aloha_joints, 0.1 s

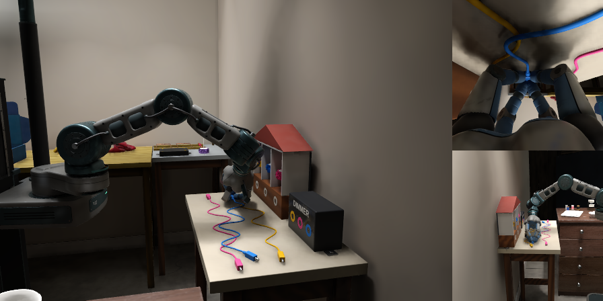R joints 38 -34 61 71 -64 40 -102, 613 118 23, -13 69 -71, -79 36 50, 6, tips 0 -17 155, 18 0 155, 0 7 157, -9 0 158. Torso joints 535. Base. Camera 515 -1008 371, 7 98 -17, 100 -7 0
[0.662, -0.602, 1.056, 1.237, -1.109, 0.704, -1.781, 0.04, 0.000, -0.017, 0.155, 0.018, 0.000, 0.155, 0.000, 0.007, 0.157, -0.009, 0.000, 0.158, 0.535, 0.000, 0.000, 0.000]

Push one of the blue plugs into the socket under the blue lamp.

[0.704, -0.645, 1.003, 1.302, -1.078, 0.655, -1.766, 0.00, 0.000, 0.001, 0.144, -0.011, 0.000, 0.136, 0.000, -0.026, 0.131, 0.023, 0.000, 0.132, 0.535, 0.000, 0.000, 0.000]
